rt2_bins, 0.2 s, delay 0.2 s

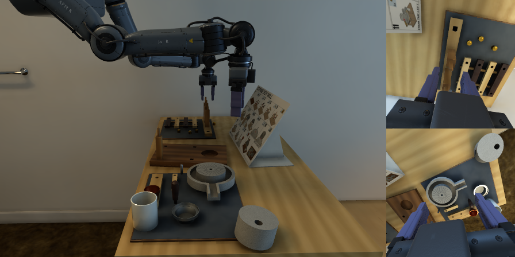R 631 -119 314, 0 0 -100, 0 -100 0, 94. L 412 541 190, 0 0 -100, -97 -24 1, 44. Base. Camera 700 -951 528, -23 92 -32, 97 24 -1

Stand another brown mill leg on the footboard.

0 128 128 128 128 128 128 0 128 128 124 128 128 128 136 128 128 128
